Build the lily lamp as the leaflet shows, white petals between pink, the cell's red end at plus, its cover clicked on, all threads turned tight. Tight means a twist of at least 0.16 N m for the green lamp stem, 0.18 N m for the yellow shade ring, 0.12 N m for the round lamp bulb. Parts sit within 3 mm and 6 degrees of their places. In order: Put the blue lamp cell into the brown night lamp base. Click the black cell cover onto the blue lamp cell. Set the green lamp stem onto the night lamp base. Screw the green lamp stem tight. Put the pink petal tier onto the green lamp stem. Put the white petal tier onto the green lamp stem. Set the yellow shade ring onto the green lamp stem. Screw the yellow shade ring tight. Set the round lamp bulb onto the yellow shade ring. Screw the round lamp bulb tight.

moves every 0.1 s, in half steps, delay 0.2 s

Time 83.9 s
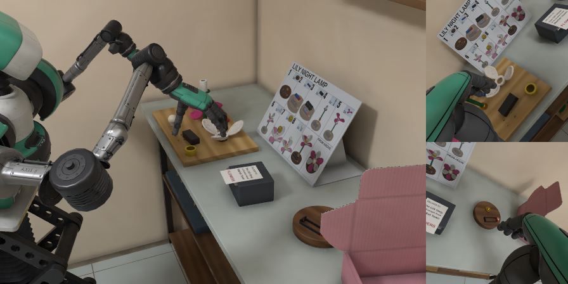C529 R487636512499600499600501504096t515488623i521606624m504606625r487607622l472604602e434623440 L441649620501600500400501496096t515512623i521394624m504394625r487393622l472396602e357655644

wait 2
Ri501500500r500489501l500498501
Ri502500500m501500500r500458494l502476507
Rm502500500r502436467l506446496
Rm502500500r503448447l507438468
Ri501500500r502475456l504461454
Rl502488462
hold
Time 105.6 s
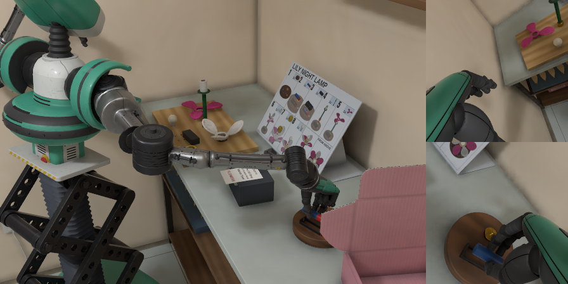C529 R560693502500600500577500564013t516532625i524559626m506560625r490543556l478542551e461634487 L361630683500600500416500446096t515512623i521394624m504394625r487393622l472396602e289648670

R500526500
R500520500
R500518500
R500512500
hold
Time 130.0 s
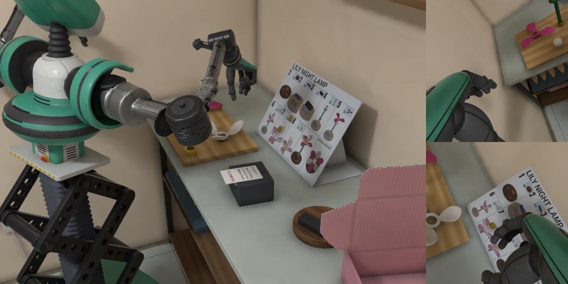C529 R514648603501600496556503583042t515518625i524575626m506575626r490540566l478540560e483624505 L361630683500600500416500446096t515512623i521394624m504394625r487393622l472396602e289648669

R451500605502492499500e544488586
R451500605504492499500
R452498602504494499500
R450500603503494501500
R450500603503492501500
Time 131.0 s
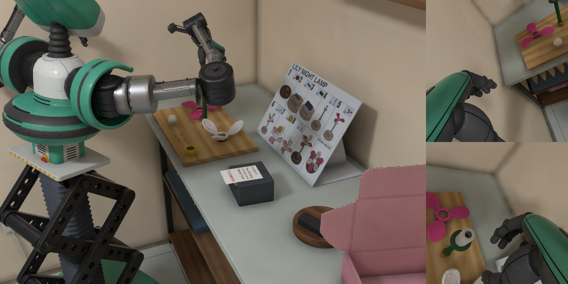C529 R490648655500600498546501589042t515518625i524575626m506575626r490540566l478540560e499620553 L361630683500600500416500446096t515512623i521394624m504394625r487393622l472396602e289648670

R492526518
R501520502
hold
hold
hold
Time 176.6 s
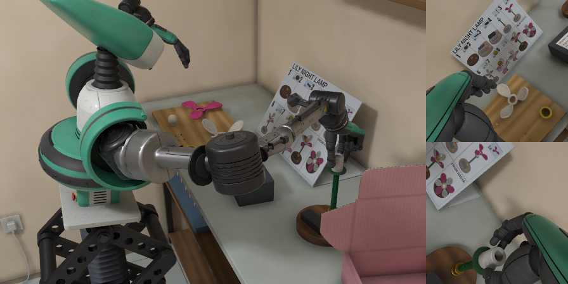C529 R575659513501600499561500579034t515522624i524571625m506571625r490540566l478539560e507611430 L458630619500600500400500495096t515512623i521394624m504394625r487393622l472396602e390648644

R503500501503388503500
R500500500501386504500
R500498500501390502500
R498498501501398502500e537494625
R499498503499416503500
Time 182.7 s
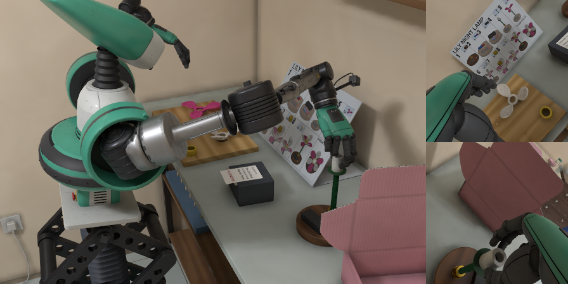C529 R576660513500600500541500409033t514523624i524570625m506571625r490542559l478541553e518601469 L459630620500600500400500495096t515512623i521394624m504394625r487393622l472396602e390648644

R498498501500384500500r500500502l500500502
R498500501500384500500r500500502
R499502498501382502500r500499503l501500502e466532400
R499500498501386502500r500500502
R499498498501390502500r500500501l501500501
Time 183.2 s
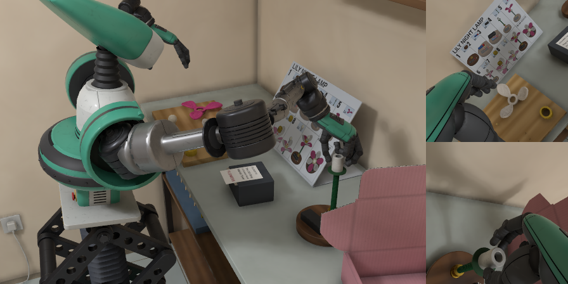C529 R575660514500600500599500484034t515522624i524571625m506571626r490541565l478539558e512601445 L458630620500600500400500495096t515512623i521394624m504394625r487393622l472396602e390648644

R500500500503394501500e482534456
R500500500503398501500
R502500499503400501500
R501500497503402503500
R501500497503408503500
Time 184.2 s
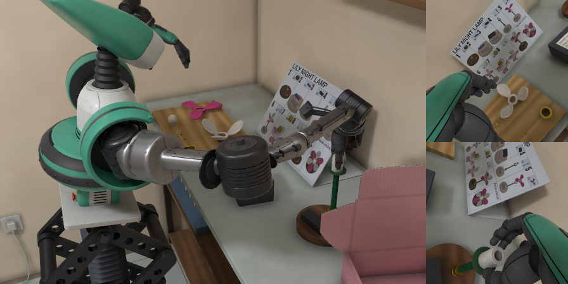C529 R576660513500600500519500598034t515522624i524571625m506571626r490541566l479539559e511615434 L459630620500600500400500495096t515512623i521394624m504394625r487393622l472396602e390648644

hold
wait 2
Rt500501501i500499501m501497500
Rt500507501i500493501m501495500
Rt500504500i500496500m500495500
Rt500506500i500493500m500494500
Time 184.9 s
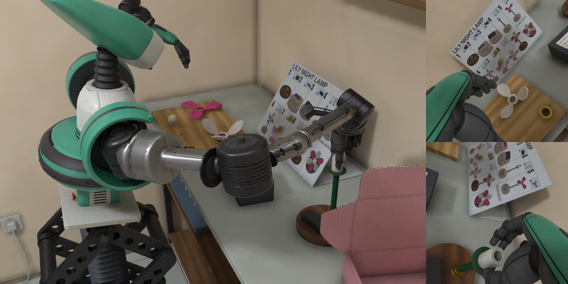C529 R576660513500600500518500598033t515523624i524571626m506570626r490541566l479539559e511614435 L458630620500600500400500495096t515512623i521394624m504394625r487393622l472396602e390648644

Rt500503499i500497499m500499499
Rt501508498i499495499m500498499r500500499l500500499
Rt501513496i499494498m500496498r500500497l500500497
Rt502516496i499493498m499494498
R498498501500502500500t502516496i499492498r500500497
R499498503500516500500m500494498r500500497l501501498
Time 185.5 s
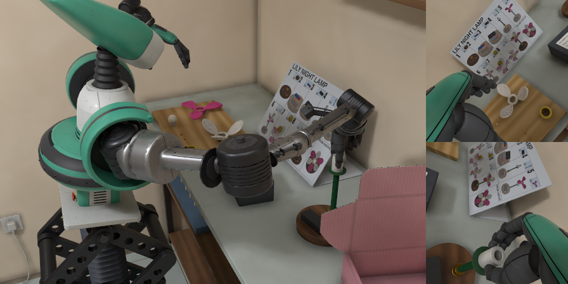C529 R576660513500600500518500598022t515528624i524564625m506565625r490541565l479539558e511615435 L459630619500600500400500495096t515512623i521394624m504394625r487393622l472396602e390648644

R501500502500534500500t502516496i499491498l501501498
R501500502500558500500t503517495i499491497r500500497l501501498
R500500500499578498500t503518495l500500498
R500502500499590498500r500501497l500500498e482470485
R501502502499596498500l500500498
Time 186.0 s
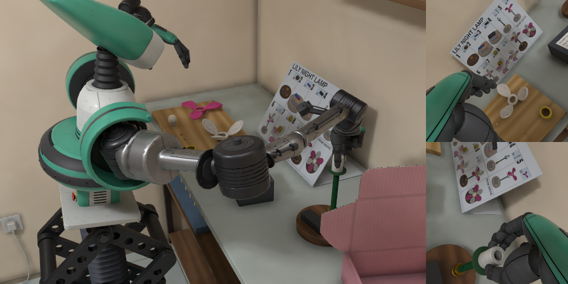C529 R576660513500600500538500592020t514528624i524563625m507564624r490541561l479540555e509614432 L458630619500600500400500495096t515512623i521394624m504394625r487393622l472396602e390648644

R501502502499596498500
R503502501499592498500i498492498r500501498l500501498
R503502501499576498500e512470532
R504502501499556498500
R504502501497532499500t504518495r500501499
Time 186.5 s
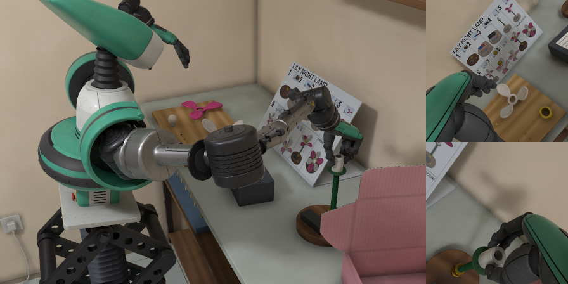C529 R575660513500600501592500538020t514529624i524563625m507564624r490542558l479541552e507607432 L458630619500600500400500495096t515512623i521394624m504394625r487393622l472396602e390648644

R504502501498514501500
hold
hold
R503504501t505522493i498490497m499493497
R503506501500502500500t507535485i497484494m499486494l500500501
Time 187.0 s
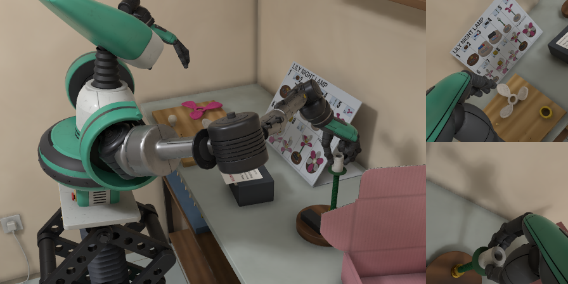C529 R575660513500600501599500512020t514528624i524563625m507564624r490543556l478541551e509603436 L458630619500600500400500495096t515512623i521394624m504394625r487393622l472396602e390648644

R503508501500508500500t508541480i497480492m499483492
R502510499498518501500t508543479i497479492m499482492
R504512501498528501500
R504514501498538501500i496479491l500500499
R504516501498542501500
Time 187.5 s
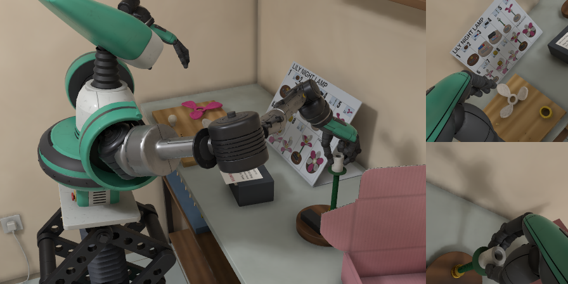C529 R575660513501600501600499504018t514529624i524562625m506563624r490543556l478541552e510603438 L458630619500600500400500495096t515512623i521394624m504394625r487393622l472396602e390648644

R504518501498544501500e514488539
R504518499499536503500e512492532
R504518499499526503500e510494526
R506518498499514503500
hold
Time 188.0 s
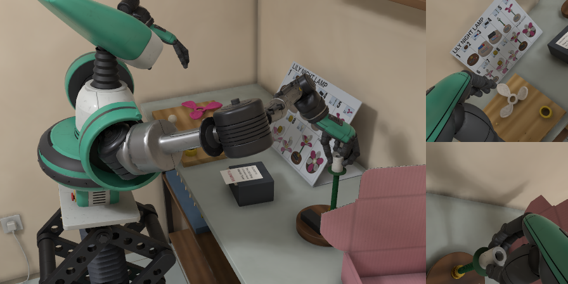C529 R575660514501600501597499474018t512529624i523562625m505563624r490543556l478541551e512600445 L458630619500600500400500495096t515512623i521394624m504394625r487393622l472396602e390648644

R504518499499502503500
Rt511542478
hold
R504518499499510503500
R506518498499530503500
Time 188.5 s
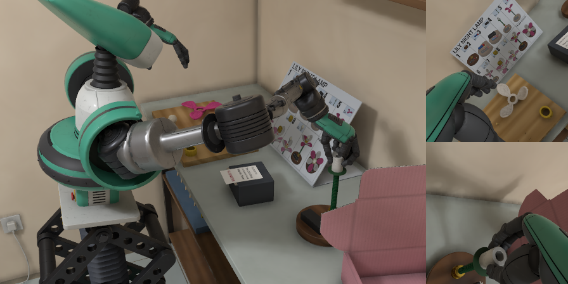C529 R575660514501600501595499468018t512529624i523562625m505563624r490543556l478541551e512600446 L458630619500600500400500495096t515512623i521394624m504394625r487393622l472396602e390648643

R506516498499546503500
R504516499499554503500
R504516499499554503500
R503516497499546503500t514542479m500482491e512502545
R503516497499532503500e507502531
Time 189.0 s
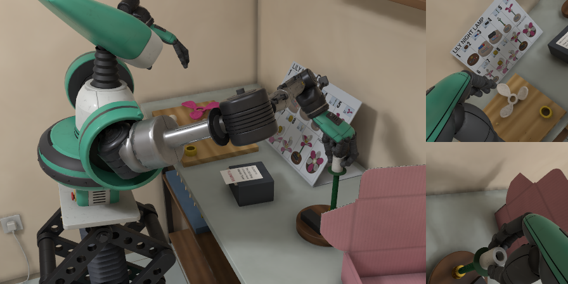C529 R576660514501600500580499441018t509530624i523561625m505563624r490543556l478541551e515599453 L458630620500600500400500495096t515512623i521394624m504394625r487393622l472396602e390648644

Rt517542479m500481491e504502518
hold
Rt518543478i497481492
hold
R503514497501504502500
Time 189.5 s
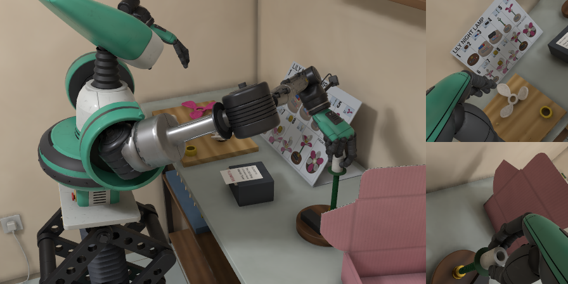C529 R576660514501600500569499427018t509530624i523560624m505564624r490543556l478541551e516599459 L458630620500600500400500495096t515512623i521394624m504394625r487393622l472396602e390648644

R503514497501510502500
R503516497499518503500
R503516497499524503500
R503516497499524503500t516543477m500480490
R501516496499516503500
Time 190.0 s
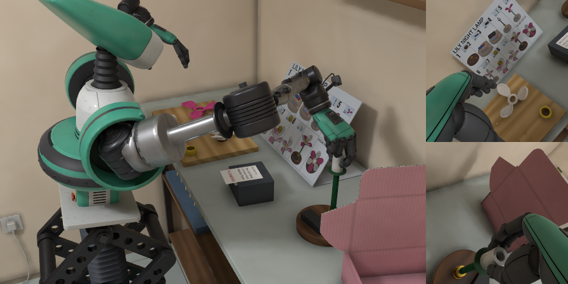C529 R576660514501600500563500422017t511530624i524560624m505564624r490543556l478541551e516599460 L458630620500600500400500495096t515512623i521394624m504394625r487393622l472396602e390648644

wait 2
Rt517542478
hold
R503516497501506502500
R503516497501514502500
R503516497499522503500t517543477m497479489
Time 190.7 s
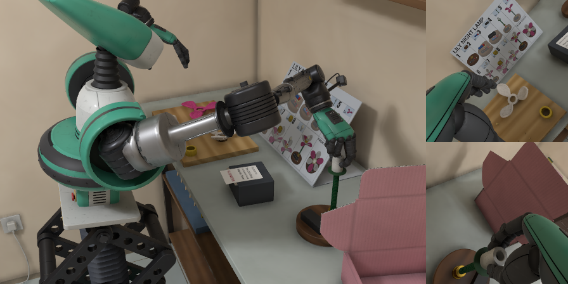C529 R576660514501600500556500417017t512530624i524560624m508564624r490543556l478541551e517600463 L458630620500600500400500495096t515512623i521394624m504394625r487393622l472396602e390648644

R503516497499524503500
R501516497499520503500
Rt517542477m504482491
hold
Rt516541478i496480492
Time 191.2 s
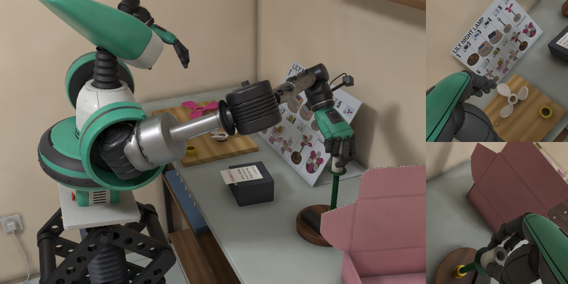C529 R576660514501600500543500410015t514531624i524560624m501562624r490543556l478541551e518601467 L458630620500600500400500495096t515512623i521394624m504394625r487393622l472396602e390648644

Ri495478491m501481491
R508516497t511541478m499480490
R508514497499500503500t506522492i495488496m499490496
R508512497499494503500t499500500i498500500m499500500
R506510498501492502500t499499500i499502500m500501500
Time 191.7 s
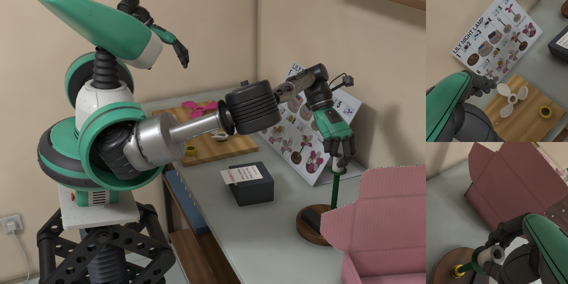C529 R575660514501600500543500410016t518530624i529560625m507563624r490543556l478541551e518601467 L458630620500600500400500495096t515512623i521394624m504394625r487393622l472396602e390648644

R506506498501490502500t500499500i499503500m500503500
R504500499t501500499i499503500m500503500
Rt501500499i499504500m500503500
R499496498t501494499i499509500m500508500r500499502l501499503
Rt499493500i498508501r500498506
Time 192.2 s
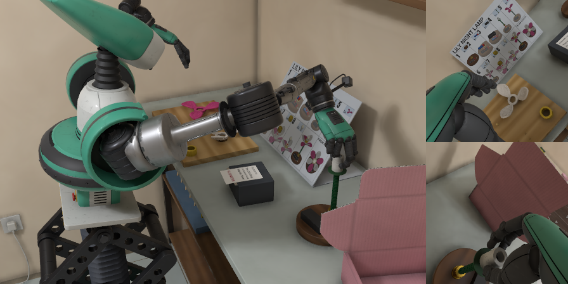C529 R576661514500600500548500412025t516525624i526563625m506566624r490543556l478541551e518601465 L459630620500600500400500495096t515512623i521394624m504394625r487393622l472396602e390648644

R500494500i498506501m500504501r500499505l501498506e496492501
R500486500t498499501r500499503l500499504e495486504
R500474500i499501500r500500502
R500464500r500500502l500500502
R498464501t500501500r500500502
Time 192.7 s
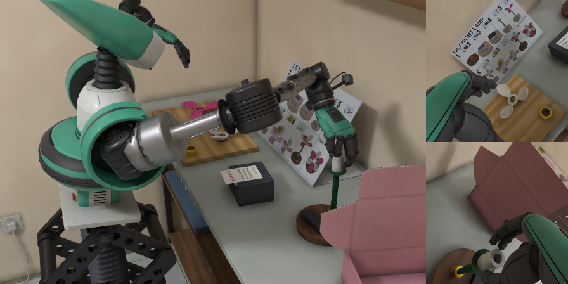C529 R576659513500600500548500412039t516519624i524572626m506573625r490541561l478539556e517599465 L459630620500600500400500495096t515512623i521394624m504394625r487393622l472396602e390648644

R500470500r500500502l501500502
R500480500r500500502
hold
Rr500500502l500500501
Rr500499501
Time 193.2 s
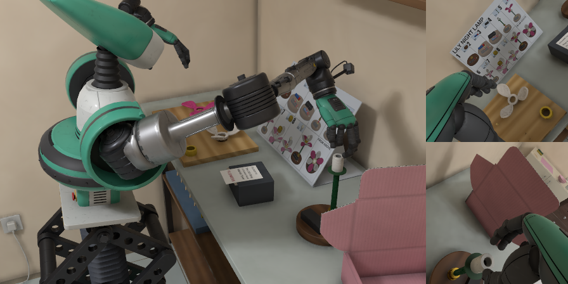C529 R576651513500600500548500412037t515520624i524573626m506573626r490541564l479539559e516597465 L458630620500600500400500495096t515512623i521394624m504394625r487393622l472396602e390648644

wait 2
Li499500500m500507500r500502500
Li497500500m500533494r500520501l501508504
Li495500500m501556473r501552487l503537506
Li495500500m502552457r502563457l507561486
Lm502529460r502543447l506555457
Lr502515460l505528453
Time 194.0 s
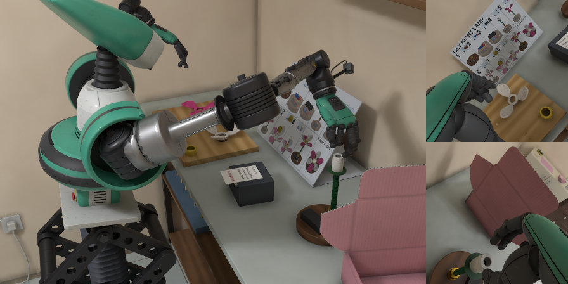C529 R576652513500600500548500412037t515521624i524573626m506573626r490540566l479539560e516596465 L458630620500600500400500495086t515512623i518394624m504427618r488416622l473407607e390648644

Lm500502492r501502486l501504471
Lm500501494r500500498l500499491
Lr500500498l500499497
Lr500500498l500500498
Lr500500498
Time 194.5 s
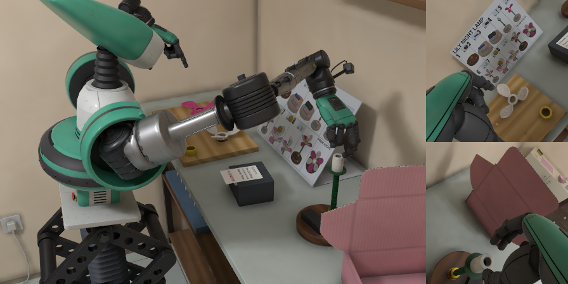C529 R576652513500600500548500412037t515521624i524573626m506573626r490540566l479539560e516596465 L458630620500600500400500495072t515512623i515395624m506457577r490460570l479461561e390648644

Lr500500498
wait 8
R500486500 L505498513500498500500t500496501i500510502
R497474499500498500500 L510496528500494500500t500490502i500516502
R490464495500490500500 L518494549500490500500t500489501i500516501
R478466491500478500500 L524492568500486500500t500487500i500512500
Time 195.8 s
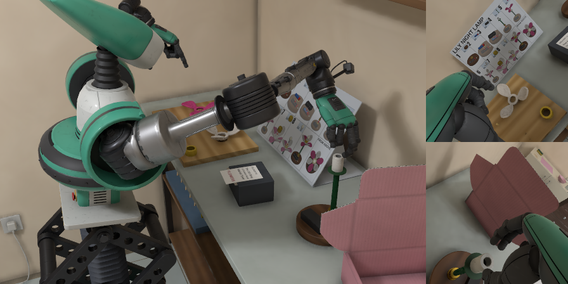C529 R576651513500600500548500412037t515521624i524573626m506573626r490540566l479539560e516596465 L459630620500600500400500495070t515512623i515397624m506457574r490460566l479461559e390648644

R462476482500462500500 L531490585502482499500t500490500i500504500
R447494477500448500500e472490412 L535488596502480499500t500490500i500504500
R437504472500438500500e466498400 L536488600502478499500t500490500i500512499m500500499r500500499l500500499
R434506471501436502500 L536488600502478499500t500499500i500501500m500499500l500500501
R434504471499436503500 L533488590504480499500t500498500i500503500l500500501
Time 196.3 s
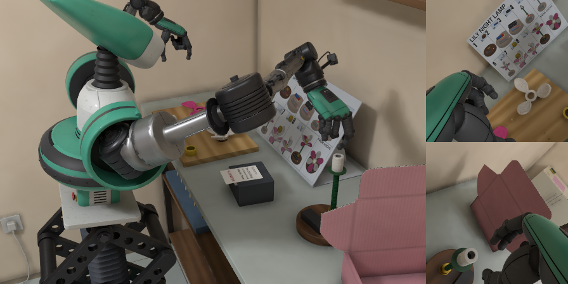C529 R569645511500600500568500426037t515521624i524573626m506573626r490540566l479539560e512593454 L466628638500600499402499482044t515494625i515414626m506457574r490460566l479461559e390644645

R435506473499438503500 L529490579504484499500i500495500m500500501l500500501
R435506473501436502500 L521492558504488499500t500499500
R434506471501436502500 L514494538502492499500i500498500
R434504471501436502500 L506496517r500500501
R435506473499438503500
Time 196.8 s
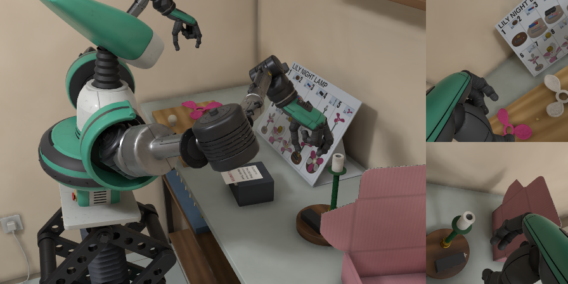C529 R551646503500600500598500479037t515521624i524573626m506573626r490540566l479539560e499603424 L474625659500600500406500467038t515490625i515417625m506457575r490460566l478461560e391634647

R442506474501444502500
R449504478501452502500
R465502485501464502500
R476502492498476501500
R488502496498488501500
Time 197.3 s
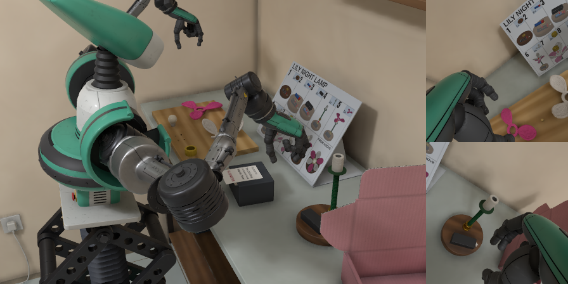C529 R537647497501600500597499523037t515521624i524573626m506573626r490540566l479539560e487616411 L474625661500600500406500466038t515490625i515417625m506457575r490460566l478461560e391634647

hold
hold
hold
hold
L502500499
hold
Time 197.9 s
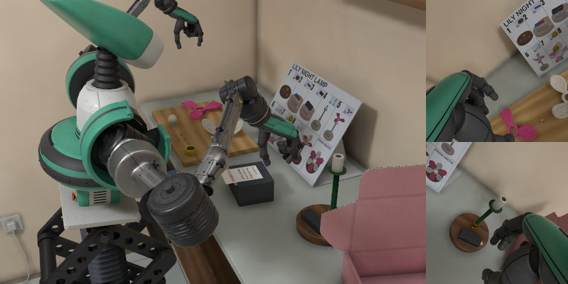C529 R534648496500600500594500534037t515521624i524573626m506573626r490540566l479539560e484619409 L474625661500600500406500466038t515490625i515417625m506457575r490460566l478461560e391634647

L504500501
L506500500497500499500
L510502498497502499500
L511502496e510504503
L513502495497504499500e514506503
